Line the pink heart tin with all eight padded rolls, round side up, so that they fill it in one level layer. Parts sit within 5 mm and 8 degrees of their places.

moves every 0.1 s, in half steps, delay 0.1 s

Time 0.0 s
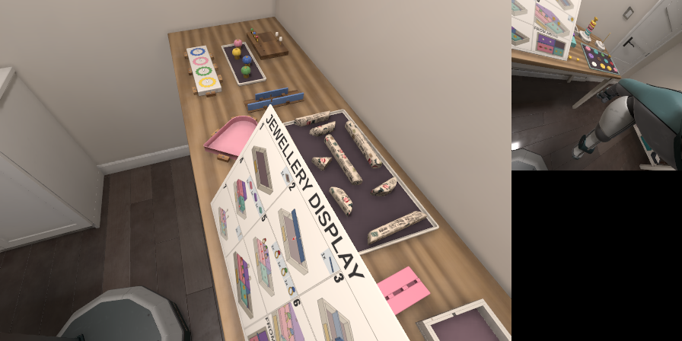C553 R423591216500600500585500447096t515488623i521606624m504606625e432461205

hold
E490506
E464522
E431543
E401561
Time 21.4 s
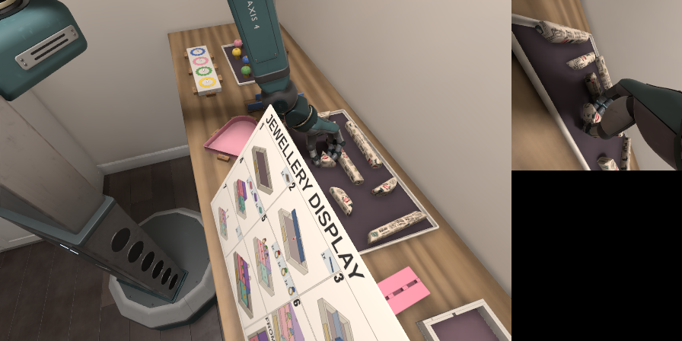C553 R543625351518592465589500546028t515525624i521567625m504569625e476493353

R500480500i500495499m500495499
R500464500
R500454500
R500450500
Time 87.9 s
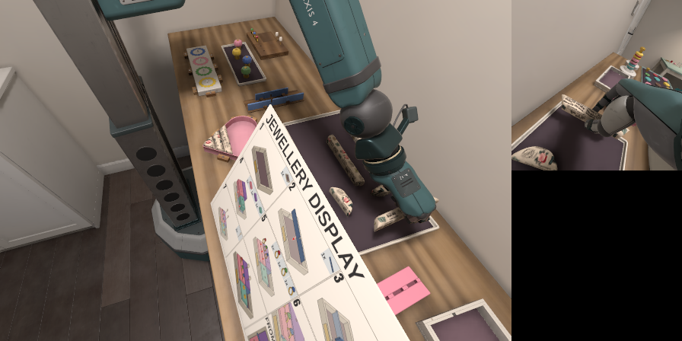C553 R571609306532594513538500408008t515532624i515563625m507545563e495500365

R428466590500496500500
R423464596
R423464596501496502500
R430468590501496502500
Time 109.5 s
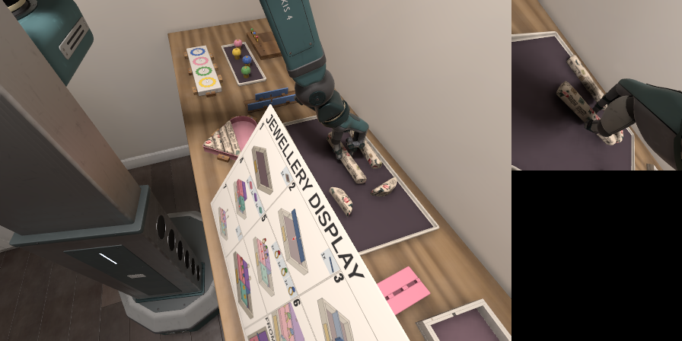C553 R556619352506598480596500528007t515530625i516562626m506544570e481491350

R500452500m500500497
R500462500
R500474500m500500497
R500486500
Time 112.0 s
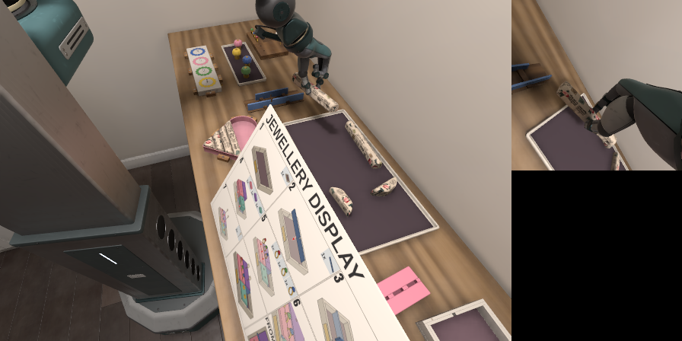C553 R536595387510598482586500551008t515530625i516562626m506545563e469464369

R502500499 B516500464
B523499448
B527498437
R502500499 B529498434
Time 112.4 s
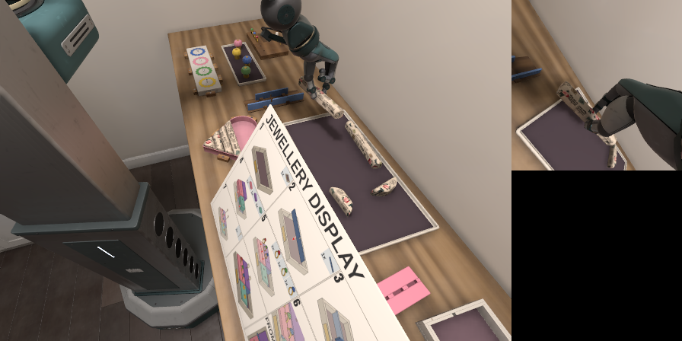C553 R541595379508598481591500541008t515530625i516562626m506545563e472465367

R500500497 B528498439
B524499448
B517499462
R500500500 B509500481
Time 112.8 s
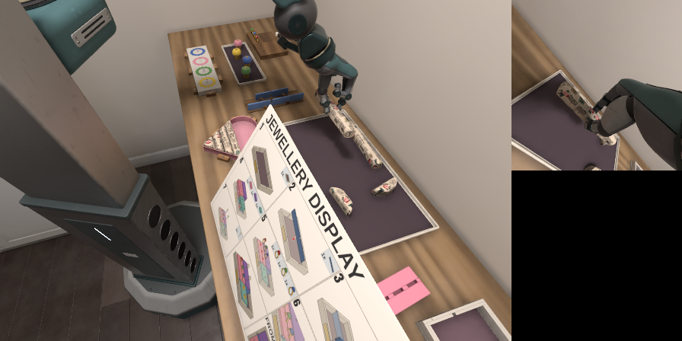C553 R546595365505598479597501525008t515530625i516562626m506545563e476465365

hold
hold
R468510505 B500500500
R433522513
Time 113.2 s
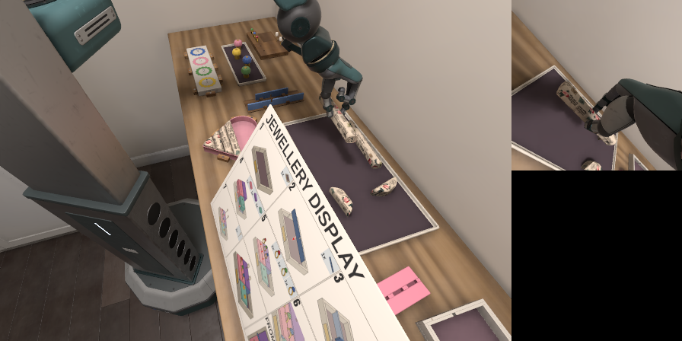C553 R546595363505598480597500523008t515530625i516562626m506545563e476464366

R402530517501500498500
R385534519501500498500
R377534520503498500500
R377536523
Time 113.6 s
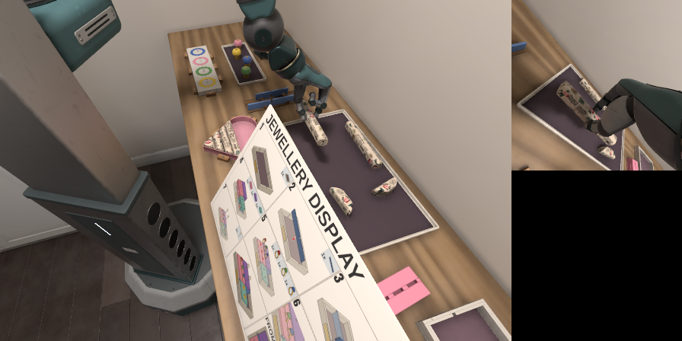C553 R528601366505598481597499523008t515530625i516562626m506545563e476464367

R377538523503498500500
R381540521501496498500
R394538518
R408538517502496501500
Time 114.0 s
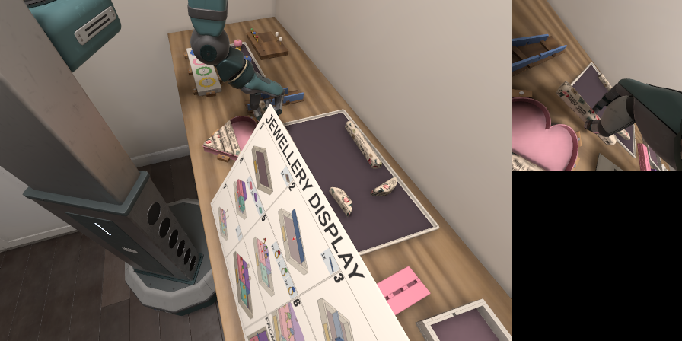C553 R500609371507598482597498525008t515530625i516562626m506545563e480471370

R430532514
R451524510502498501500
R475512506
hold
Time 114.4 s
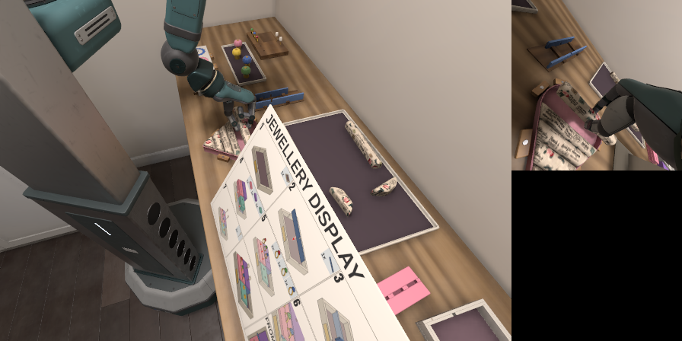C553 R487615374507598483596498527008t515530625i516562626m506545563e483479372

R500500500
hold
R500502500
R499510502500500497500
R499520504501500496500
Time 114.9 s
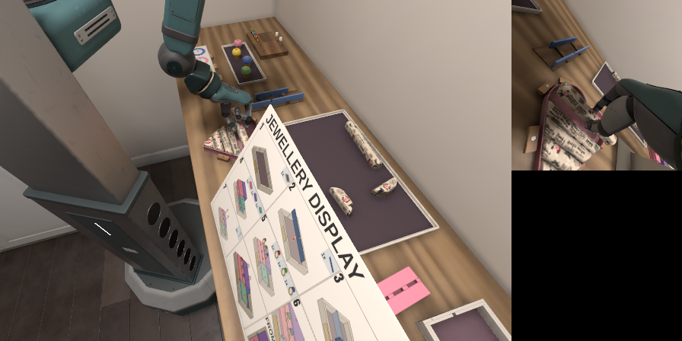C553 R487616374507598483596497527008t515530625i516562626m506545563e484481372

R500520503
R502514501
R498508499
R498504499
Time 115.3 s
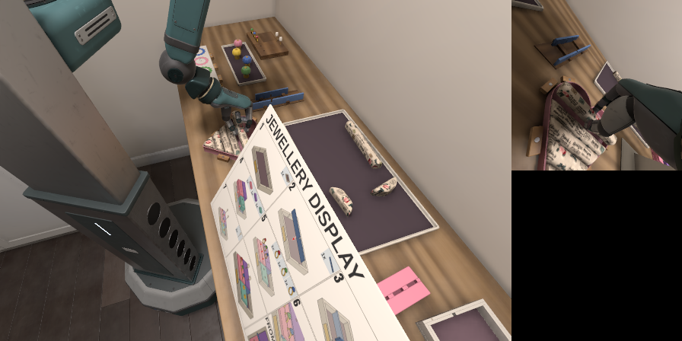C553 R487620374508598484596496527008t515530625i516562626m506545563e485485373

R501502498t502510498
R502500497499500502500
R501502496
hold
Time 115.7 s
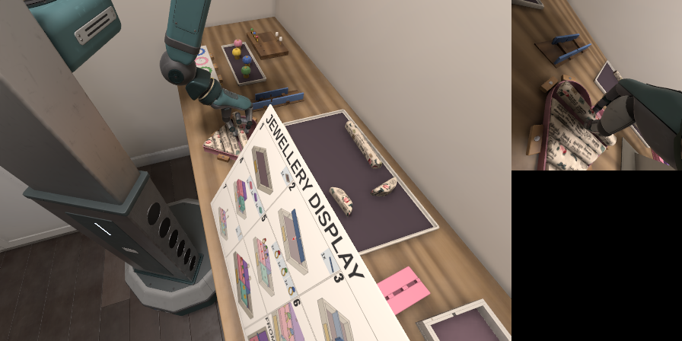C553 R487620374508598483596497527008t516530625i516562626m506545563e485485372

R497502500
R496504499
R496504499
hold
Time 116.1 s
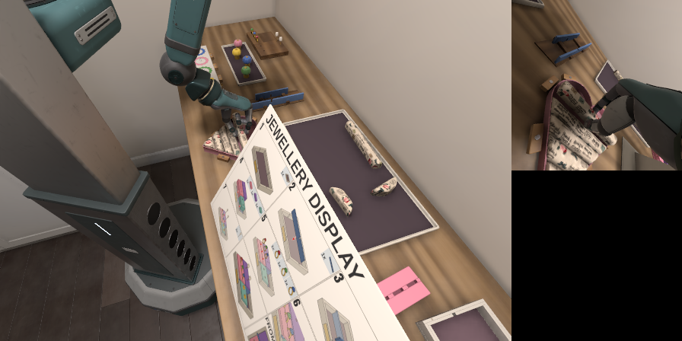C553 R486620374508598483596497527007t516532625i516563627m506545563e485485372

hold
Rt501504499i501494498
Rt500499500i500499500
Rt500497500i500502500
Rt500495500i499503500
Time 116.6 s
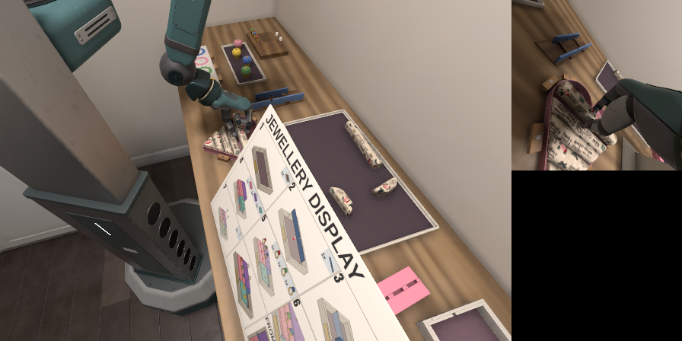C553 R486620374508598483596497527008t516532625i516564627m506545563e485486372

Rt500492500i500505499m500500502
Rm500497504
Rt499491501i499501499m500500505
Rt499491501i500499499m500500506
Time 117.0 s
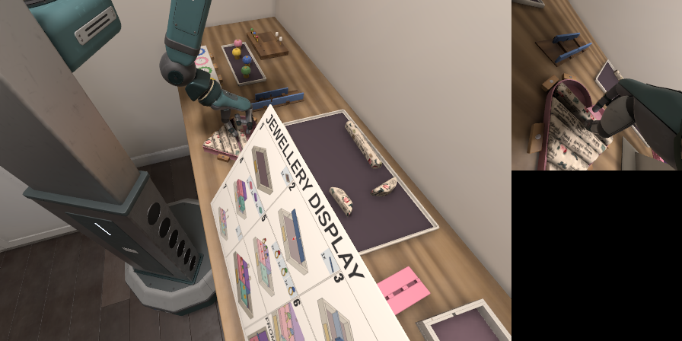C553 R486620374508598483596497527011t516530624i516569626m506544564e485486372

R497496500t499491501i500498499m500500506
R497488500t499490501i500498500m500500502
R497474500t499492501m500500502
R500458500t500502500m500500502
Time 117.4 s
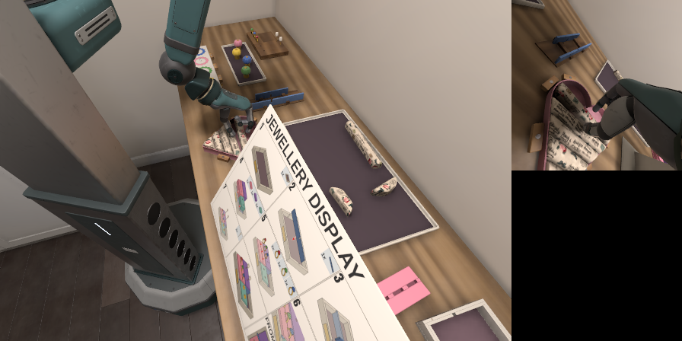C553 R486619374508598483596497527019t515522624i515567625m506544570e484483372

R500454500t500505500m500499503
R500458500t500506500m500500502
R500470500m500500502
R500482500
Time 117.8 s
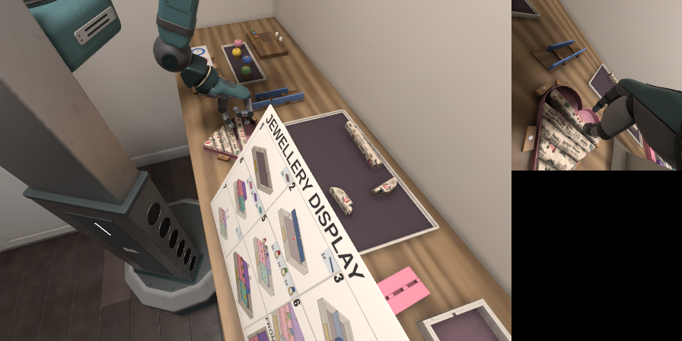C553 R486610374508598483596497527014t515526625i515567626m506543573e481473372

R500492500
R500496500
hold
hold
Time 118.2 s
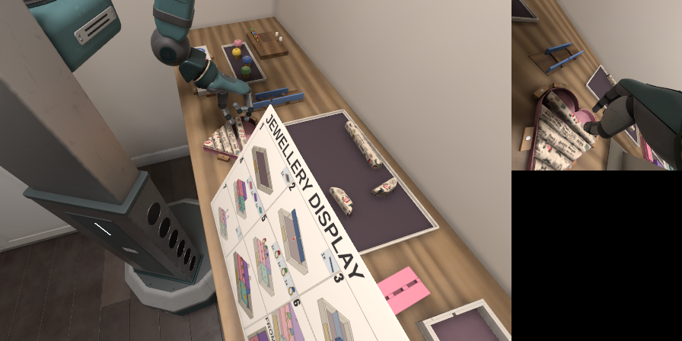C553 R486608374508598483596497527013t515527625i515567626m506543574e480472372

hold
R515518527500490500500t500491500i500508500
R526538554500482500500
R532554563500480500500
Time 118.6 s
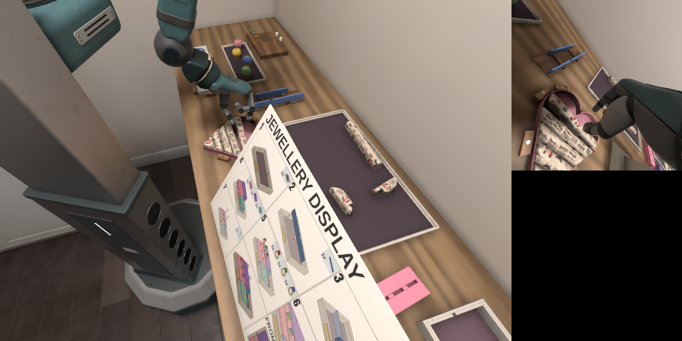C553 R488611377509598483595497531018t515523625i515570626m506543574e481473374

R531556558500484500500
R532538540500490500500
R533516523
R523510510
